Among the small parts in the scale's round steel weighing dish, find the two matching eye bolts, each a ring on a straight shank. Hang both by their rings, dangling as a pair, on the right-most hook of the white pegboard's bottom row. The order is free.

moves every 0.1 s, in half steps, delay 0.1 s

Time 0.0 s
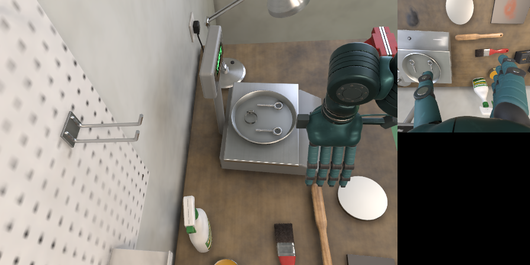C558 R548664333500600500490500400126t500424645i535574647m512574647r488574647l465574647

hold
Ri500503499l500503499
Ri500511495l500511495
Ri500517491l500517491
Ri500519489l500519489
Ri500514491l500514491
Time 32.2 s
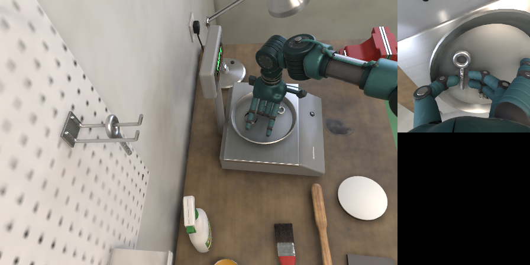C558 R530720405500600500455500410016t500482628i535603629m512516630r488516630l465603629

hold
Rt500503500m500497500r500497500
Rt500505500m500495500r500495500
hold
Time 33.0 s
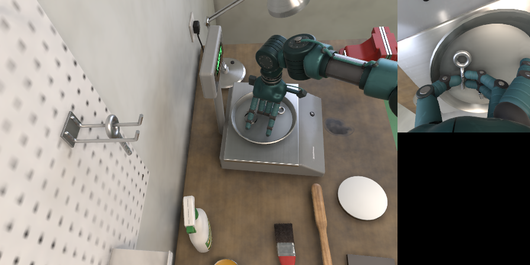C558 R530720405500600500455500410003t500487629i535603629m512508631r488509631l465603629

Rt500500499m500499500r500500499
Rt500501499i500498502m500499499r500499499l500499501
Rt500502498i500495504m500498498l500496504
R500498500i500494505r500498499l500494505
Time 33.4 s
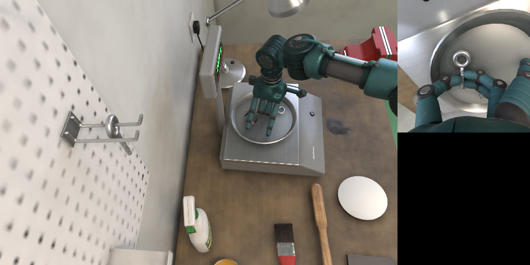C558 R530720405500600500455500410002t500487628i535601630m512508631r488508630l465602630

R500492500t500503498i500494505m500497498l500493506
R500484500i500494505m500497499r500497499l500494505
R500478500t500504498i500494505l500494505
R500474500502504500500i500493505l500495504
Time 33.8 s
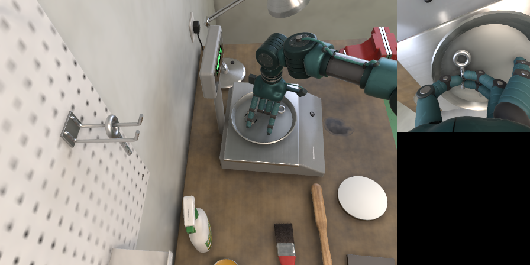C558 R530718405500600500455500410002t500487628i535594636m512507630r488507630l465594636

R502470498502512502500i500493504l500496503
R503464493505522505500i500493504l500497502
R504458489506530509500i500493504
R506454485506536511500i500493504l500498501
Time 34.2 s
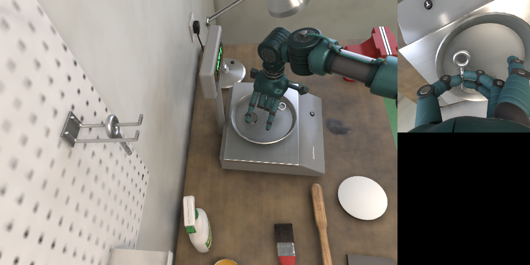C558 R530711404497600503444501417002t500487628i535586641m512507631r488507630l465590640

R509454482506538511500
R509458480506534511500i500495502l500497502
R507468483504528510500l500496502
R504480489501520508500i500497501
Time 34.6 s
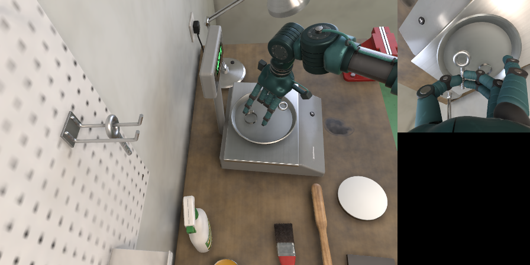C558 R532703401490599508426498433002t500487628i535579644m512507631r488507630l465587641

hold
Rl500497501
R500500500l500496502
hold
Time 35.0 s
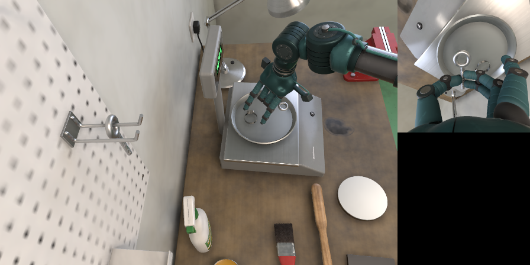C558 R532702400489599509423497436002t500487628i535578645m512507631r488507630l465582643

Rl500496502
R501494496500504502500
R502484489501508504500
R502468477503516508500
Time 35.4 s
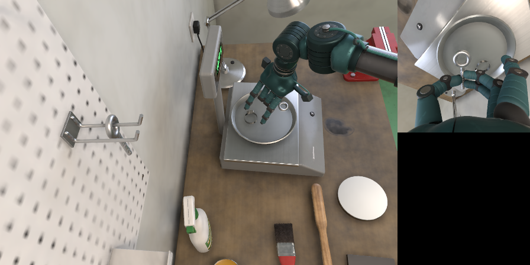C558 R532700399488599509422496438002t500487628i535578645m512507631r488507630l465579645

R503454469504522512500
R503438457503530516500
R502430451501534518500
R500426447501534520500
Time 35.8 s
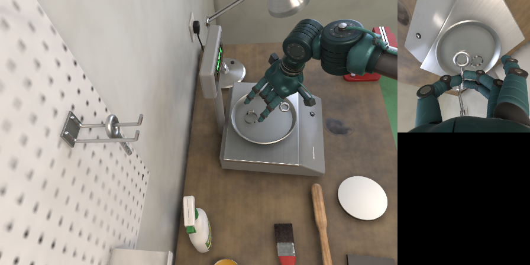C558 R532689392481597514412489454002t500487628i535578645m512507631r488507630l465579645

R497426446500534522500
R495426444498534523500
R493426444496534523500
R491426445494532523500
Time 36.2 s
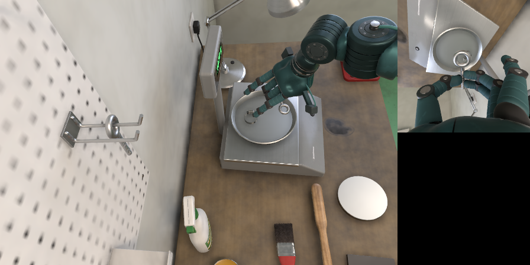C558 R531674381470593519406475476002t500487628i535578645m512507631r488507630l465579645

R491426445494532525500
R489426443492530526500
R487428443490530526500
R487430443488528526500
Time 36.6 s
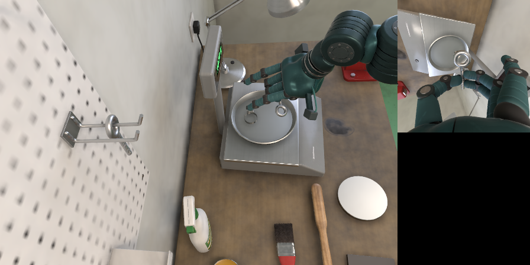C558 R529659370458588523409458498002t500487628i535578645m512507631r488507630l465579645

R484428442486528527500
R482428442484526529500
R481430444484526527500
R481430444482526527500
